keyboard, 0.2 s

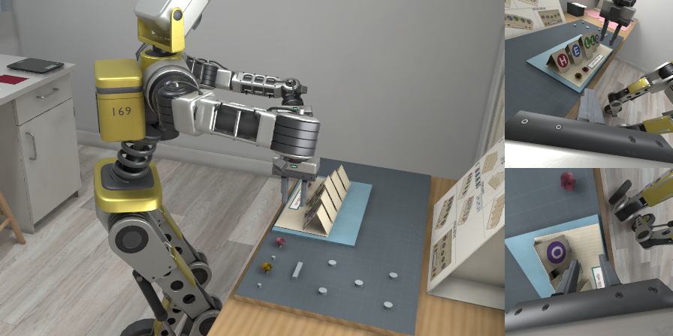R 131 737 1327, 0 100 0, -95 0 32, 37. L 159 708 1653, 7 47 -88, -100 0 -8, 0. Base. Camera 817, 1 44 90, 100 -3 0

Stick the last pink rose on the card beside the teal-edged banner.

R> a14 s47
